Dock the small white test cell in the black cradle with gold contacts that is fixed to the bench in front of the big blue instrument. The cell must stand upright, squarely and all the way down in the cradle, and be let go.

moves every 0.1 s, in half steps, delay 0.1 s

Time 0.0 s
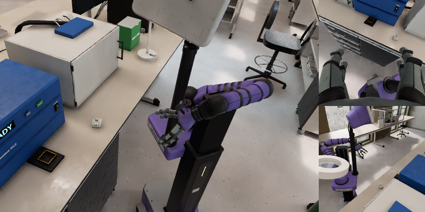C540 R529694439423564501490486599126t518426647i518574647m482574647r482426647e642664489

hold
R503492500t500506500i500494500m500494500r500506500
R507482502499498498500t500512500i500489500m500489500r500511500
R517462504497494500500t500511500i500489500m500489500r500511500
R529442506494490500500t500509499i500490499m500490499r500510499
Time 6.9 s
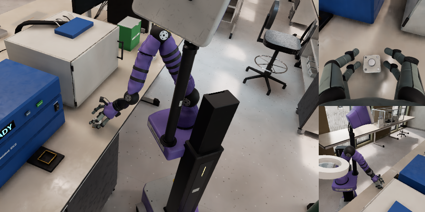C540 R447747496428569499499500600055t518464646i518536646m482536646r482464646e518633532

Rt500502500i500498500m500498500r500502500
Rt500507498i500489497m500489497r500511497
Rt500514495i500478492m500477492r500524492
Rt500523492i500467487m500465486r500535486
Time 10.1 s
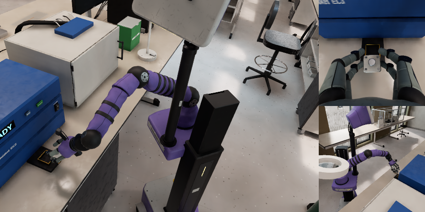C540 R417734428431569524533500594031t518476647i518523646m482527647r482473647e498663482

Rm500477492r500523492
R496498501r500524492
R488498505m500476492r500525492
R475500511500502500500m500475492
R462502517m500475491r500526491
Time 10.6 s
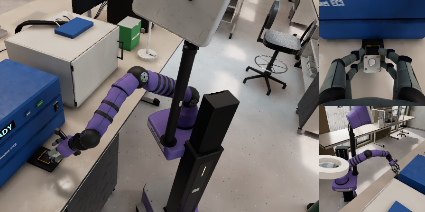C540 R415734429431569524533500594031t518476647i518523646m482527647r482473647e497663482

R453504519500502500500m500474491
R455504518r500527491
R465510515m500473490r500528490
R477520510m500472490
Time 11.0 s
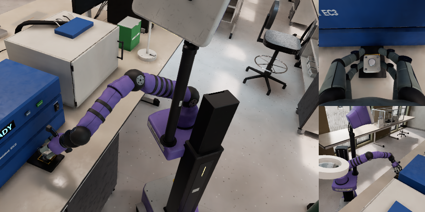C540 R406735433432569525534500594031t518476647i518523646m482527647r482473647e494668482

R487526506r500529490
R496526501m500471490
R500522500m500471489r500530489
R500518503m500470489
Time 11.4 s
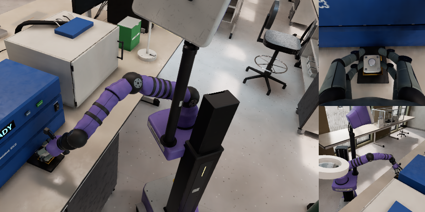C540 R403741433432569525534500594031t518476647i518523646m482527647r482473647e492672482

R501514502r500531489
R501510502m500469488r500531488
R500508500m500468488r500532488
hold
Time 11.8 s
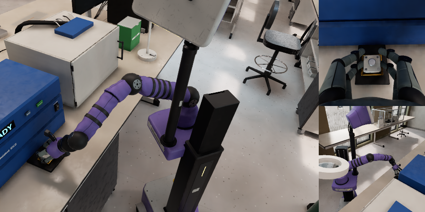C540 R403744434432569525534500594031t518476647i518523646m482527647r482473647e491673482

Rm500467487r500533487
hold
Rm500466487r500534487
Rt500495500i500506500m500471488r500529489
R500500500t500489500i500511500m500477490r500523491
Rt500485500i500516500m500484493r500516493
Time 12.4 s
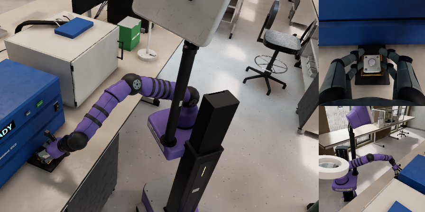C540 R403744434432569525534500594037t518473647i518526647m482527647r482473647e491673482

Rt500483500i500517500m500492496r500508496
R500500500t500483500i500518500m500501499r500499498
Rt500486500i500515500m500508501r500491501
Rm500512501r500487501
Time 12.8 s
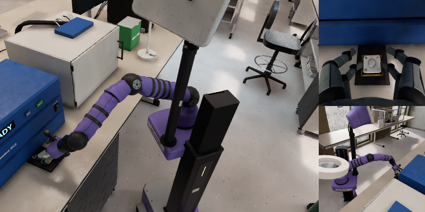C540 R403744434432569525534500594079t518452647i518547647m482529645r482471645e491673482

Rm500517501r500482501
R500496500m500518501r500483501
R503488500m500514500r500487500
R510476499r500492500
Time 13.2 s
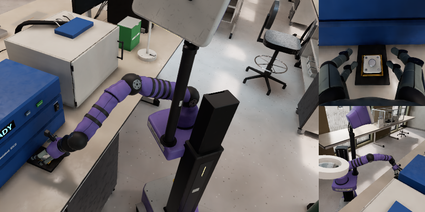C540 R403744434432569525534500594091t518447647i518553647m482548647r482452647e491673482

R520464499
R533452501m500502500
R546438505
R555434508
